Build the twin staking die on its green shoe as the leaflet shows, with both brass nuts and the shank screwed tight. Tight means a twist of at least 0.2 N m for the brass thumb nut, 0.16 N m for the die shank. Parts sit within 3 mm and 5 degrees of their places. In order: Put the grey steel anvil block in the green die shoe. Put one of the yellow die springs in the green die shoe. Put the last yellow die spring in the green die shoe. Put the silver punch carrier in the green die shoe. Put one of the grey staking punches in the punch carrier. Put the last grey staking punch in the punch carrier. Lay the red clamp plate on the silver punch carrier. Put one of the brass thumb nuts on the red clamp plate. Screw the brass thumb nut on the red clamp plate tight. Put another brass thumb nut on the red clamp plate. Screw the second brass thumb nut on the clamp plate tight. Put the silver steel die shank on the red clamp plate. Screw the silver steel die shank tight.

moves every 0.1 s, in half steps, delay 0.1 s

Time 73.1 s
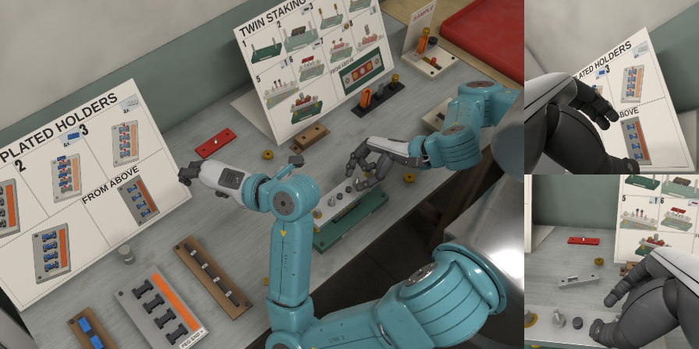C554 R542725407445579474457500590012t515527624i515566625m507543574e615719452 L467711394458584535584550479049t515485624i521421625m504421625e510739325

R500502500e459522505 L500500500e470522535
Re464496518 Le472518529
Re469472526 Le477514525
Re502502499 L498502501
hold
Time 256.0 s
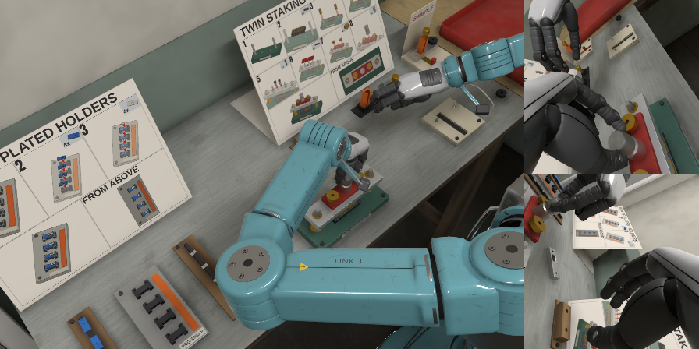C554 R561711445453584527413462469033t515523624i524571625m506571625e673666458 L537718404500600500443500418008t506471624i524441626m507455569e493663320

Li499513497
Lt497498500i503501500
Lt496501500i505498500
Lt497502500i503496500
Lt502505500i498494500
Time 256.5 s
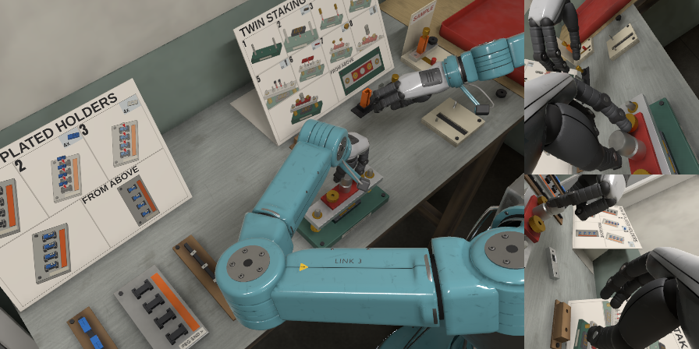C554 R561711445453584527413462469033t515523624i524571625m506571625e673666458 L537718404500600500443500418005t500469624i530443626m507455569e493663320

Lt509507500i491493500
Lt514507500i487493500
Lt513504500i488497500
Lt508498499i493503499
Lt504491498i498510498
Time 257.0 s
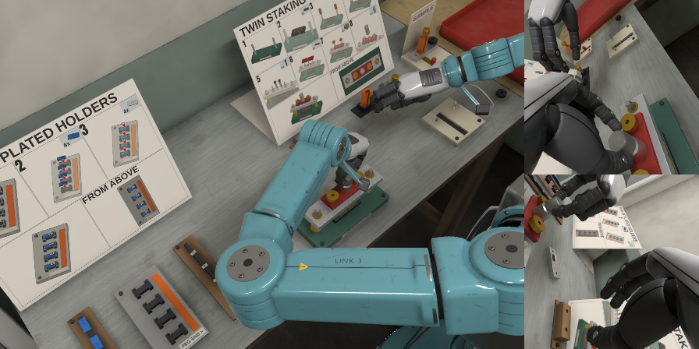C554 R561711445453584527413462469033t515523624i524571625m506571625e673666458 L537718404500600500443500418016t513476625i517435626m507455569e493663321

Lt502487497i501513497
Lt499488498i502512497
Lt498488498
Li503512497
Lt497487497i504512496
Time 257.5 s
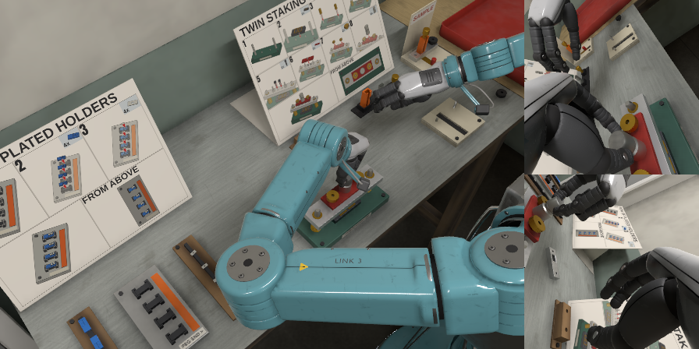C554 R561711445453584527413462469033t515523624i524571625m506571625e673666458 L537718404500600500443500418011t514473624i516439626m507455569e493663321

Lt497486497i505513496
Lt497485497i504513496
Lt498485498i502513497
Lt500485498i501513496
Lt501485498i499513496
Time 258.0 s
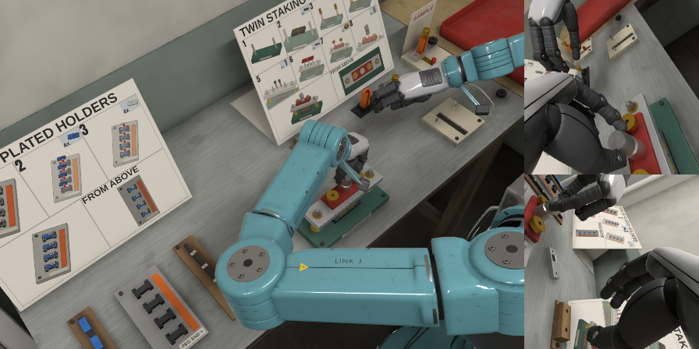C554 R561711445453584527413462469033t515523624i524571625m506571625e673666458 L537718404500600500443500418007t506471624i525442626m507455569e493663320

Lt497496500i503502500
Lt496499500i504499500
Lt496501500i504498500
Lt500503500i501496500
L500502500t506506500i494493500
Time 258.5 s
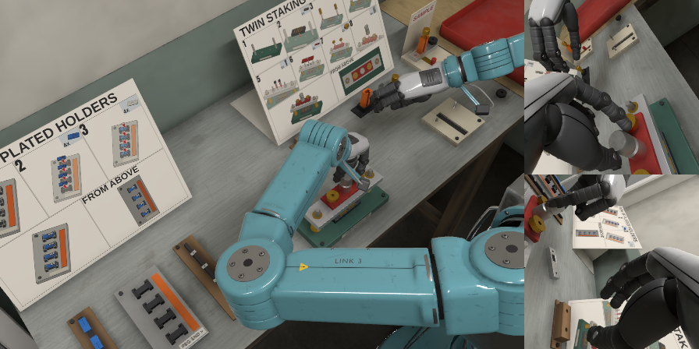C554 R561711445453584527413462469033t515523624i524571625m506571625e673666458 L537718404500600500443500418005t499469625i531443626m507455569e493663321

Lt513507500i488492500
Lt514506500i487494500
Lt510501499i491500499
Lt505494499i496507499
Lt502488498i500513498
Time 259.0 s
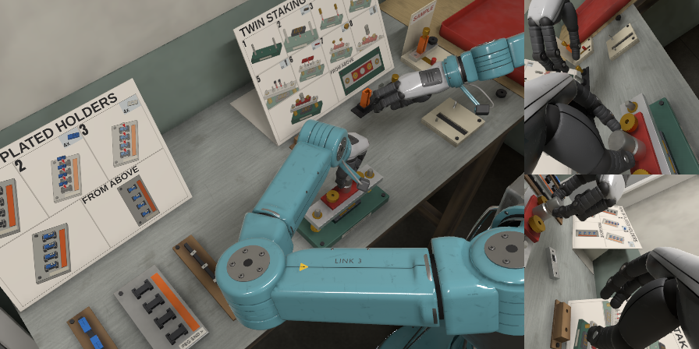C554 R561711445453584527413462469033t515523624i524571625m506571625e673666458 L537719404500600500443500418015t515476624i516435625m507455569e493663321

Lt498487497i501513497
Li502512497
Li503512496
Lt498488497i504512496
Lt497487497i504513496
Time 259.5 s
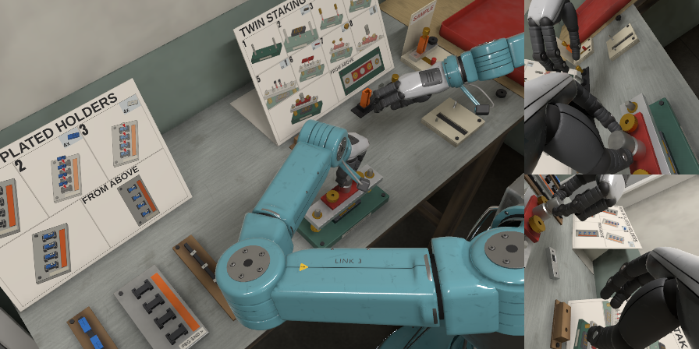C554 R561711445453584527413462469033t515523624i524571625m506571625e673666458 L537719404500600500443500418011t513473624i517439626m507455569e493663320

Lt497486498i504513497
Lt497485498i503513496
Lt499485498i502513496
Lt501485498i500513496
Lt497496500i503503500
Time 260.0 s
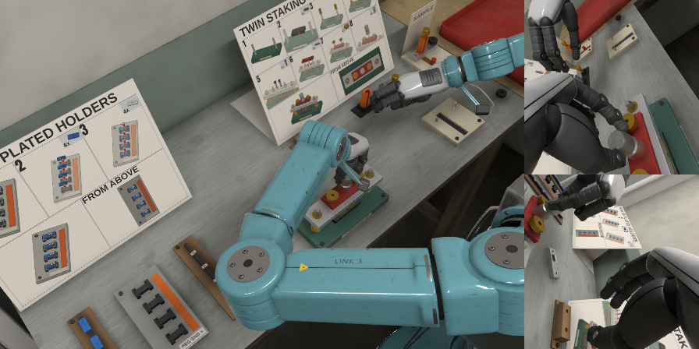C554 R561711445453584527413462469033t515523624i524571625m506571625e673666458 L537719404500600500443500418006t505470624i526443625m507455569e493663320

Lt496499500i503500500
Lt495500500i504498500
Lt498502500i502497500
Lt504505500i497494500
Lt511507500i490492500
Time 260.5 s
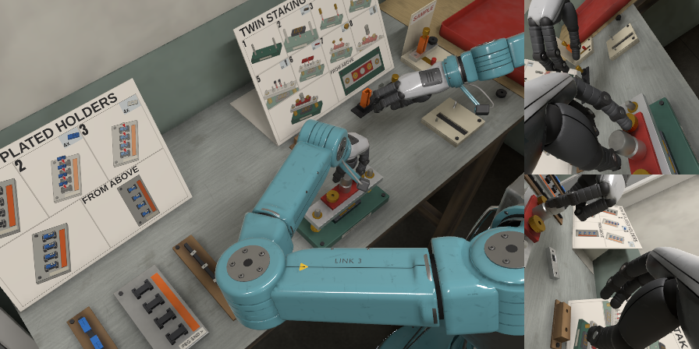C554 R561711445453584527413462469033t515523624i524571625m506571625e673666458 L537719404500600500443500418006t499470625i531442626m507455569e493663320

Lt514507500i486493500
Lt512503500i489498500
Lt507496499i494505499
Lt503489498i499511498
Lt501486497i501513497
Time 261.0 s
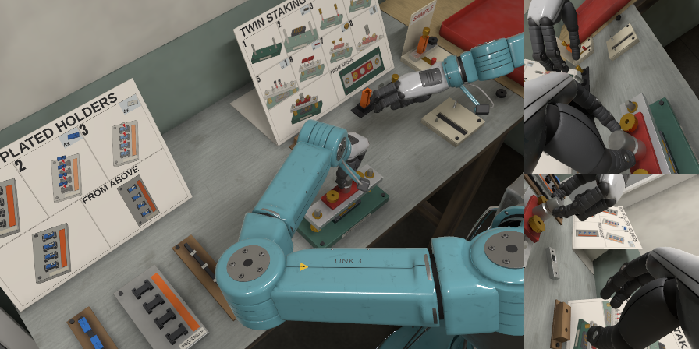C554 R561711445453584527413462469033t515523624i524571625m506571625e673666458 L537719404500600500443500418013t515475624i516437625m507455569e493663321

Lt498488497i502512497
hold
Lt497488497i503512496
Lt497487497i504512496
Lt496486497i504513496
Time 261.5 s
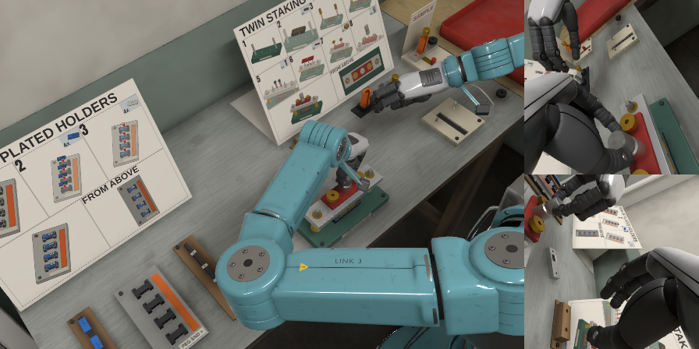C554 R561711445453584527413462469033t515523624i524571625m506571625e673666458 L537719404500600500443500418011t513473624i517439626m507455569e493663320

Lt497485498i504513497
Lt498485498i502514496
Lt500485498i501514496
Lt502485498
Lt497497500i503501500
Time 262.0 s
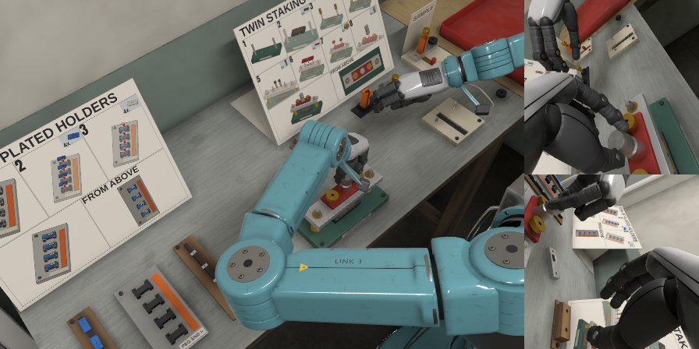C554 R561711445453584527413462469033t515523624i524571625m506571625e673666458 L537719404500600500443500418005t504469624i526444626m507455569e493663320

Lt495500500i504498500
Lt497501500i504497500
Lt501504500i499495500
Lt508507500i493493500
Lt513508500i487493500
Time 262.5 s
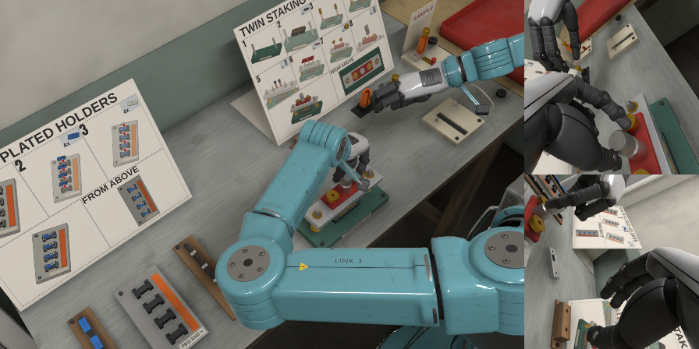C554 R561711445453584527413462469033t515523624i524571625m506571625e673666458 L537719404500600500443500418008t501471625i529440626m507455569e493663321

Lt513506500i487495500
Lt509499499i492501499
Lt504492498i497509498
Lt502486498i501513498
Lt499488498i502513498
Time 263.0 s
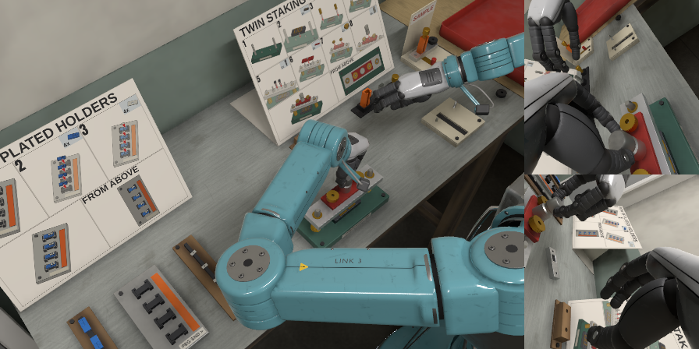C554 R561711445453584527413462469033t515523624i524571625m506571625e673666458 L537719404500600500443500418012t515474624i515438625m507455569e493663321

Lt498488498
Li503512496
Lt497487497i503512496
Lt497486497i504512496
Lt497485497i504513496
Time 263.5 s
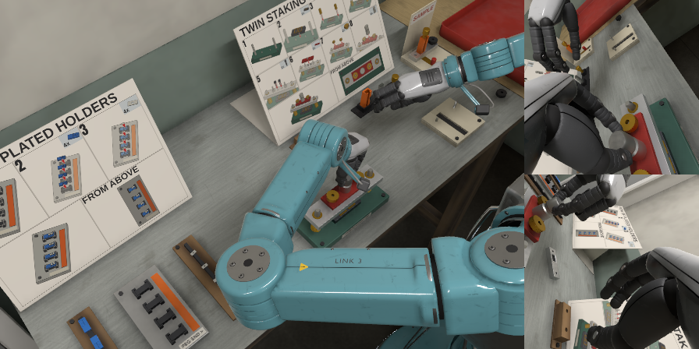C554 R561711445453584527413462469033t515523624i524571625m506571625e673666458 L537718404500600500443500418011t512473624i518439626m507455569e493663320

Lt498485498i504513497
Lt499485498i502514496
Lt501485498
Lt497496500i503502500
Lt496499500i504500500
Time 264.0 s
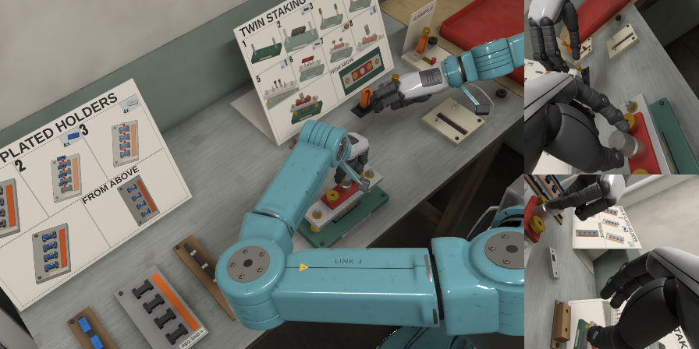C554 R561711445453584527413462469033t515523624i524571625m506571625e673666458 L537718404500600500443500418004t503469624i527444626m507455569e493663320

Lt496501500i505498500
Lt499502500i501496500
Lt505506500i495493500
Lt511507500i488493500
Lt514507500i487494500
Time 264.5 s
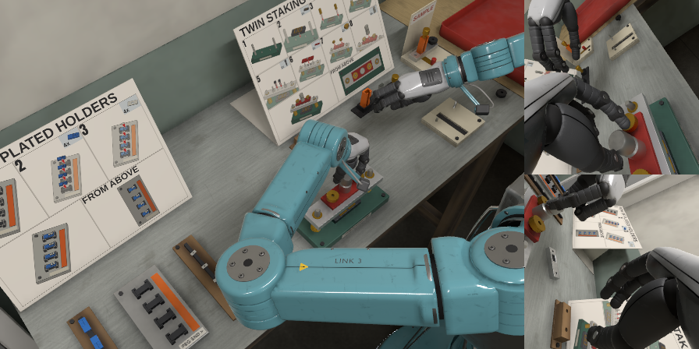C554 R561711445453584527413462469033t515523624i524571625m506571625e673666458 L537719404500600500443500418010t503472625i528438626m507455569e493663321

Lt511502499i490499499
Lt506495499i495506499
Lt502488498i499512498
Lt501487498i501513498
Lt498488498i502512497
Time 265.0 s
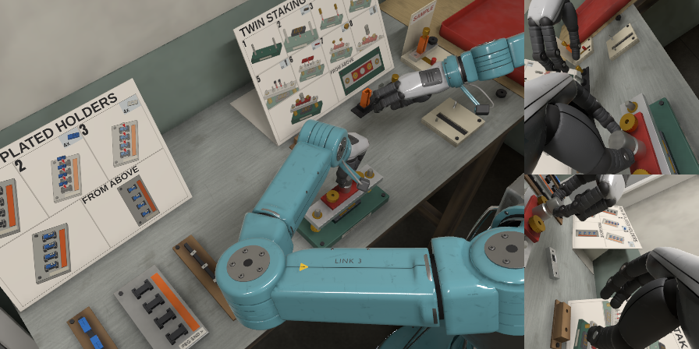C554 R561711445453584527413462469033t515523624i524571625m506571625e673666458 L537719404500600500443500418011t515473624i515438626m507455569e493663321

Lt498488497i503512496
Lt497488497i504512496
Lt497487497i505512496
Lt497486497i504513496
Lt497485497i503513496
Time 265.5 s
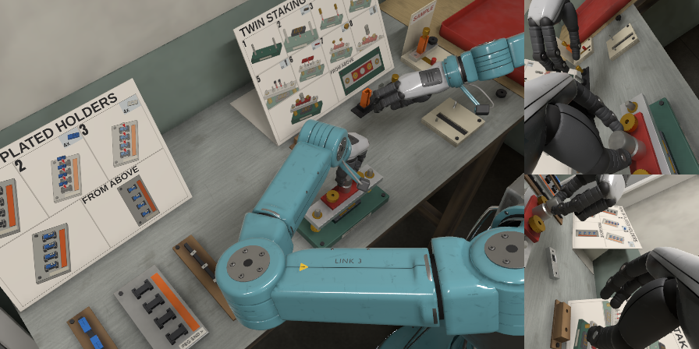C554 R561711445453584527413462469033t515523624i524571625m506571625e673666458 L537719404500600500443500418010t511473624i520439626m507455569e493663320

Lt499485498i502514496
Lt500485498
Li499513496
Lt497498500i503501500
Lt495501500i504498500
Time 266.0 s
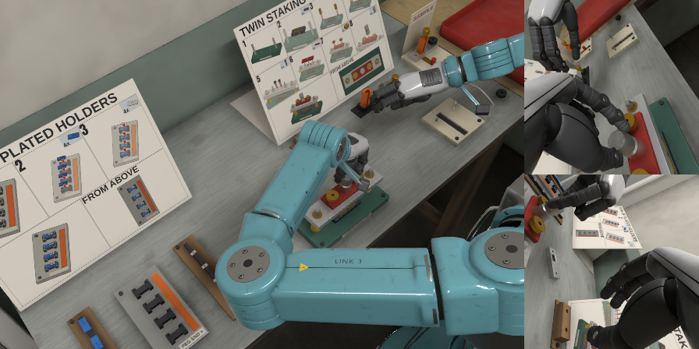C554 R561711445453584527413462469033t515523624i524571625m506571625e673666458 L537719404500600500443500418003t503468624i527444625m507455569e493663320

Lt497502500i503496500
Lt502505500i498494500
Lt509507500i491493500
Lt514507500i487493500
Lt513504500i489497500
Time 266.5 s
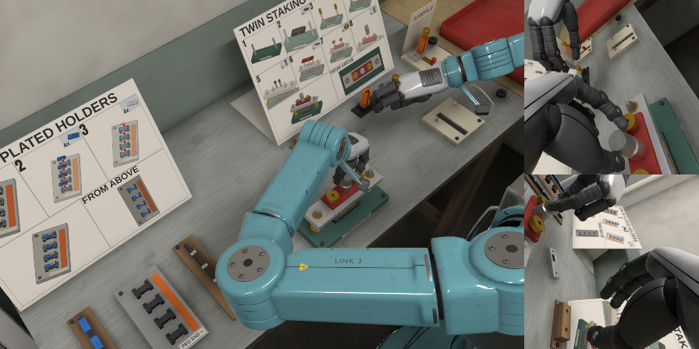C554 R561711445453584527413462469033t515523624i524571625m506571625e673666458 L537719404500600500443500418012t505474625i525437625m507455569e493663321

Lt508498499i493503499
Lt504491498i498510498
Lt502486498i501513498
Lt499488498i502512498
Lt498488498i502512497
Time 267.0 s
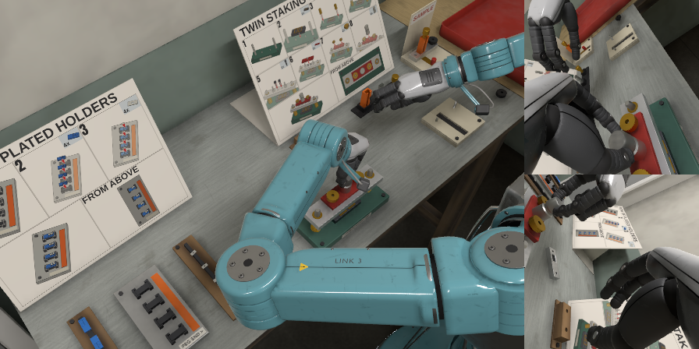C554 R561711445453584527413462469033t515523624i524571625m506571625e673666458 L537719404500600500443500418011t515473624i516438626m507455569e493663321

L500502500t497488497i502512496
Lt497487497i504512496
Lt497486497i505513496
Lt497485497
Lt498485498i502513496
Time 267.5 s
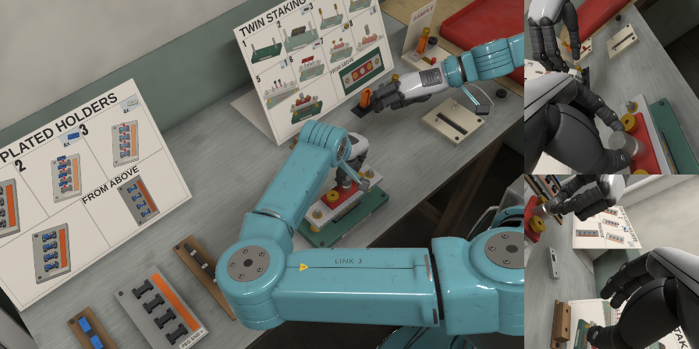C554 R561711445453584527413462469033t515523624i524571625m506571625e673666458 L537719404500600500443500418009t509472624i522440626m507455569e493663320

Lt500485498i501513496
Lt501485498i500513496
Lt497496500i503502500
Lt496500500i504499500
Lt496501500i504497500
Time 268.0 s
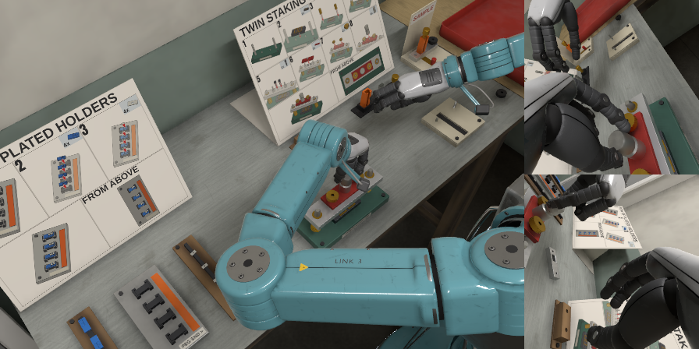C554 R561711445453584527413462469033t515523624i524571625m506571625e673666458 L537719404500600500443500418004t502469624i528444625m507455569e493663320

Lt500503500i500495500
Lt506506500i494493500
Lt513507500i488493500
Lt514506500i487495500
Lt510501499i491500500
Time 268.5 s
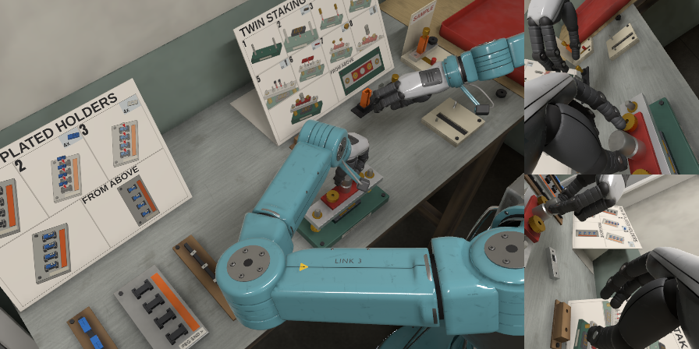C554 R561711445453584527413462469033t515523624i524571625m506571625e673666458 L537719404500600500443500418014t508475625i522436625m507455569e493663321

Lt505494499i496507499
Lt502488498i500513498
Lt499487498i502513497
Lt498488498i502512497
Li503512496
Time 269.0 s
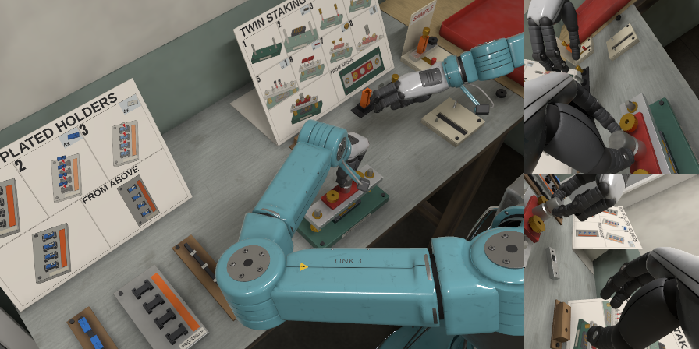C554 R561711445453584527413462469033t515523624i524571625m506571625e673666458 L537719404500600500443500418011t515473624i516439626m507455569e493663321

Lt497487497i503512496
Lt497487497i504513496
Lt497486497i504513496
Lt498485497i504513496
Lt499485498i502514496
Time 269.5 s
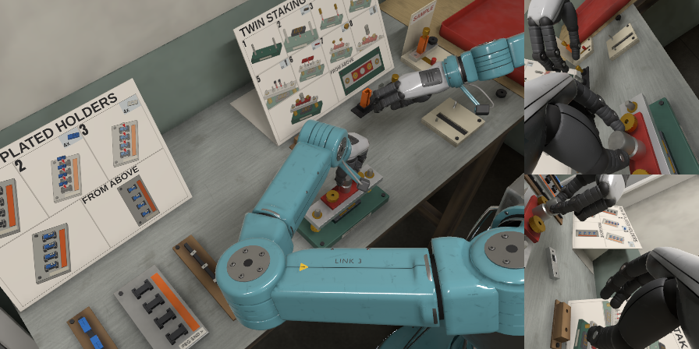C554 R561711445453584527413462469033t515523624i524571625m506571625e673666458 L537719404500600500443500418009t508472624i522440626m507455569e493663321

Lt500485498
Lt496496500i502503500
Lt496498500i503500500
Lt496500500i505498500
Lt498502500i502497500
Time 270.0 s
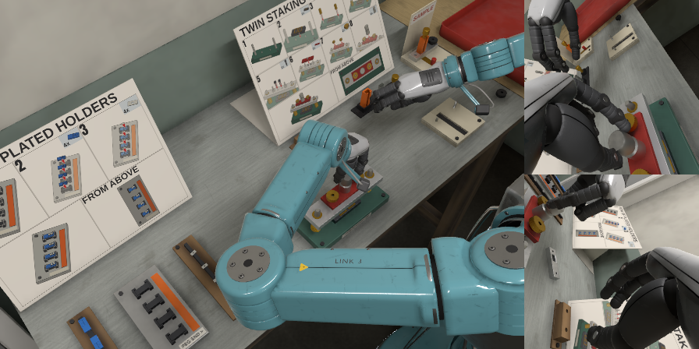C554 R561711445453584527413462469033t515523624i524571625m506571625e673666458 L537719404500600500443500418005t501469625i529443626m507455569e493663320

Lt504505500i497494500
Lt510507500i490493500
Lt514507500i487494500
Lt512503500i489498500
Lt507497499i494504499
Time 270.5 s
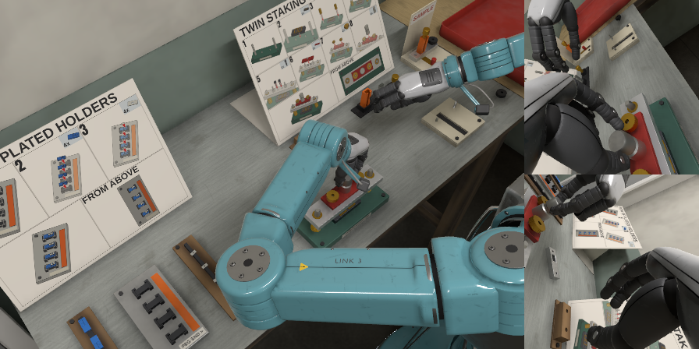C554 R561711445453584527413462469033t515523624i524571625m506571625e673666458 L537719404500600500443500418015t511476625i520435626m507455569e493663321

Lt503489498i499511498
Lt501486497i501513497
Lt499488498i502512497
Lt498488498
Lt497488497i503512496
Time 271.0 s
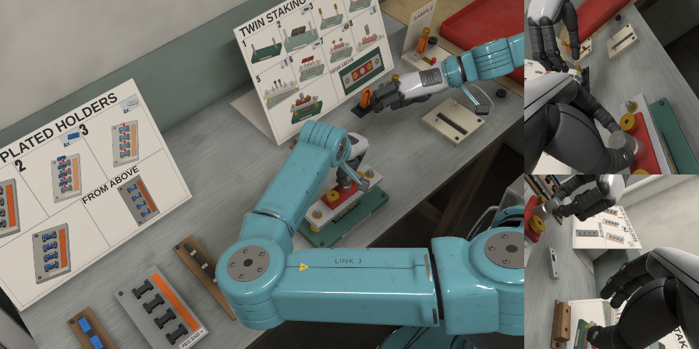C554 R561711445453584527413462469033t515523624i524571625m506571625e673666458 L537719404500600500443500418011t515473624i516438626m507455569e493663321

Lt497487497i504512496
Lt497486497i505513496
Lt497485498
Lt498485498i502514497
Lt500485498i501514497
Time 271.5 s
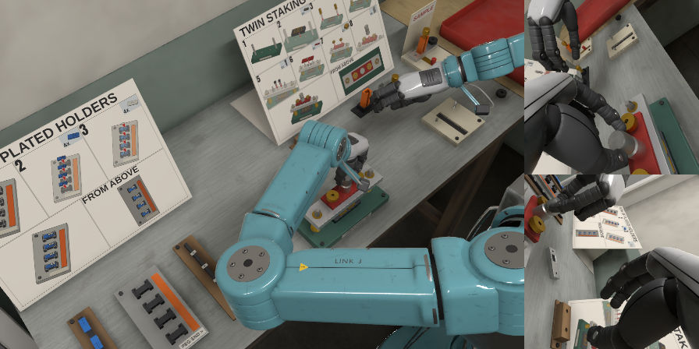C554 R561711445453584527413462469033t515523624i524571625m506571625e673666458 L537719404500600500443500418008t507471625i523441625m507455569e493663320

Lt502485498
Lt497497500i503501500
Lt496500500i504498500
Lt496501500i503496500
Lt501504499i499495499
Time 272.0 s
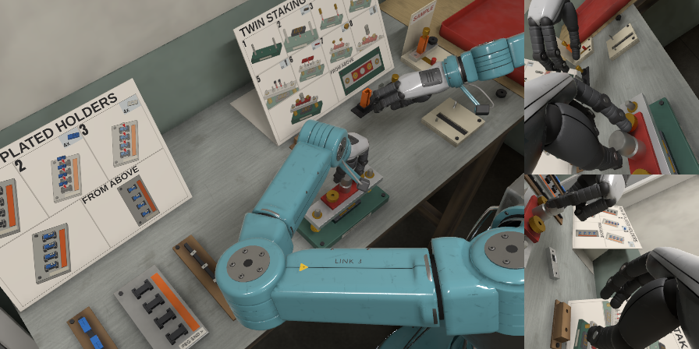C554 R561711445453584527413462469033t515523624i524571625m506571625e673666458 L537719404500600500443500418005t500469625i530443626m507455569e493663320

Lt508507500i493493500
Lt514508500i488493500
Lt513506500i487495500
Lt509499499i492501499
Lt504492498i497508498
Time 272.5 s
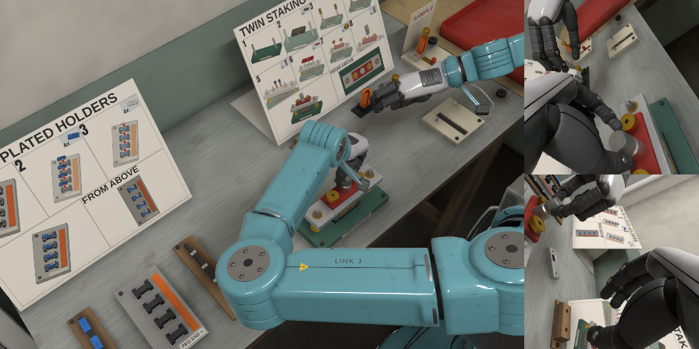C554 R561711445453584527413462469033t515523624i524571625m506571625e673666458 L537719404500600500443500418017t513477625i517435626m507455569e493663321

Lt502487498i501513498
Lt499487498i502513498
Lt498488498i502512497
Lt497488497i502512496
Lt497487497i503512496
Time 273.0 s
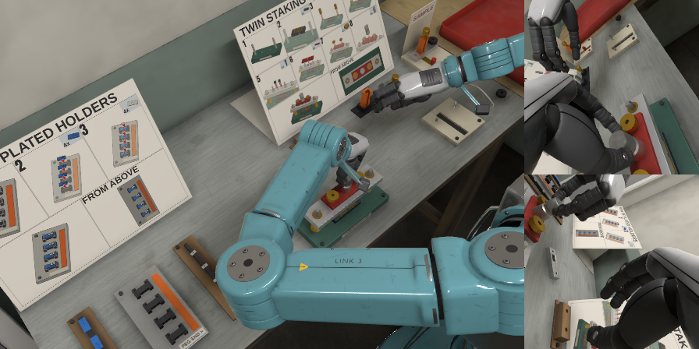C554 R561711445453584527413462469033t515523624i524571625m506571625e673666458 L537719404500600500443500418011t514473624i517439626m507455569e493663321

Lt497486497i504512496
Lt497485497i504513496
Lt498485498i503513496
Lt499485498i502514496
Lt501485498
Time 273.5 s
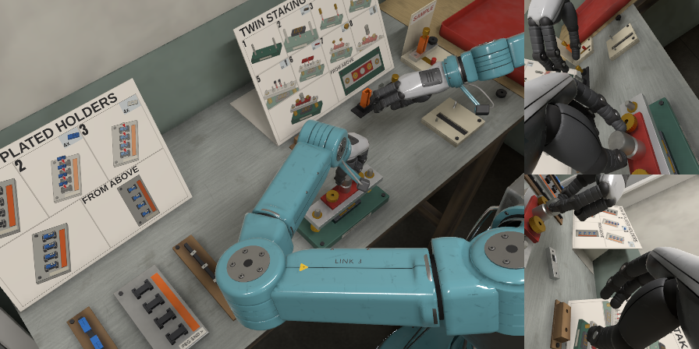C554 R561711445453584527413462469033t515523624i524571625m506571625e673666458 L537719404500600500443500418007t506471624i524441626m507455569e493663320

Lt497496500i503503500
Lt496499500i503499500
Lt496501500i504498500
Lt499502500i501496500
Lt505506500i496493500
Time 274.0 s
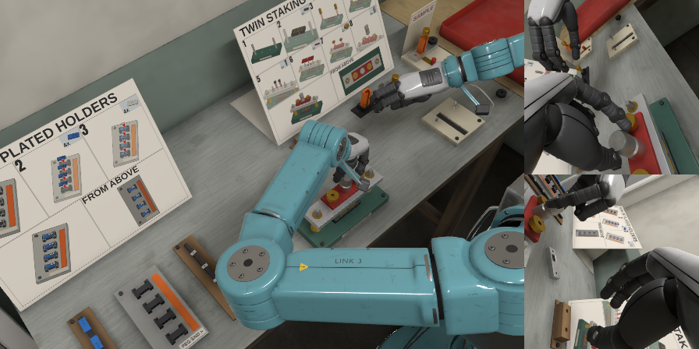C554 R561711445453584527413462469033t515523624i524571625m506571625e673666458 L537719404500600500443500418005t500469625i530443625m507455569e493663321

Lt511507500i489492500
Lt514507500i487494500
Lt511502499i490499499
Lt506495499i495506499
Lt503488498i500512498
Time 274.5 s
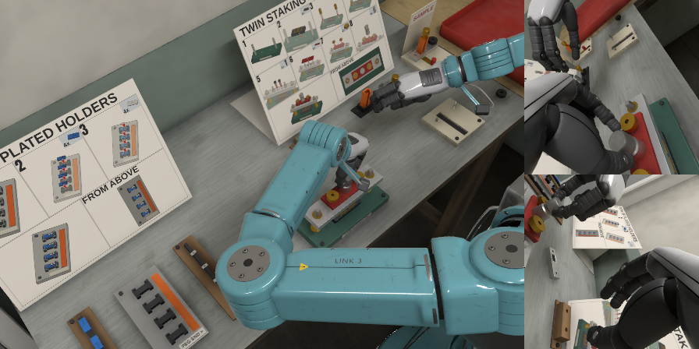C554 R561711445453584527413462469033t515523624i524571625m506571625e673666458 L537719404500600500443500418016t514476624i516435625m507455569e493663321

Lt501487498i501513498
Lt499488498i502512497
Lt498488498
Lt497488497i503512496
Lt497487497i504512496
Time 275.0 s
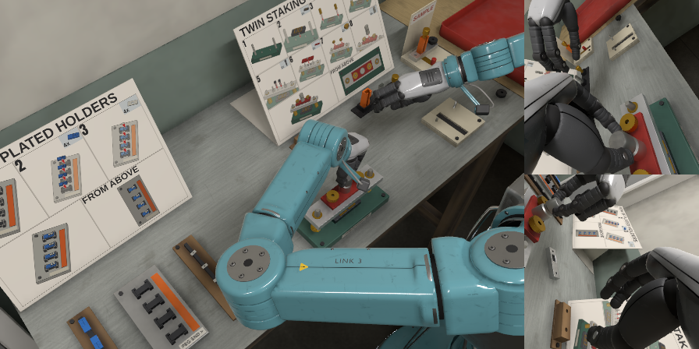C554 R561711445453584527413462469033t515523624i524571625m506571625e673666458 L537719404500600500443500418011t514473625i516439626m507455569e493663321

Lt497486497i505513496
Lt497485497
Lt498484498i502514497
hold
Lt502485498i499513496
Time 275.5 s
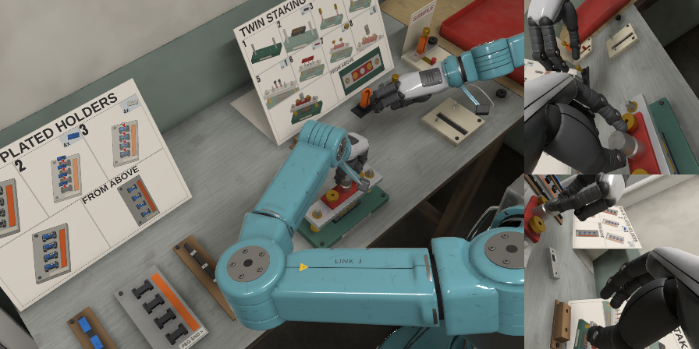C554 R561711445453584527413462469033t515523624i524571625m506571625e673666458 L537719404500600500443500418006t505470624i525442626m507455569e493663320

Lt497498500i504501500
Lt495500500i505498500
Lt497502500i504497500
L500502500t502504500i498494500
Lt509507500i491493500
